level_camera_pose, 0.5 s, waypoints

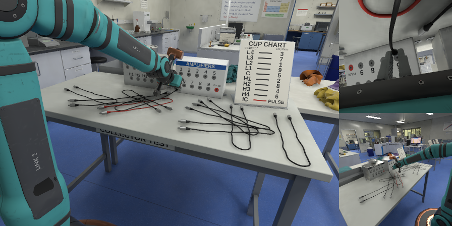R 51 315 957, 41 59 69, -86 0 52, 12. Camera 364, 1 43 90, 100 -3 0
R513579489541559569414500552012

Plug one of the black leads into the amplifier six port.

R517577491529559575407500536000
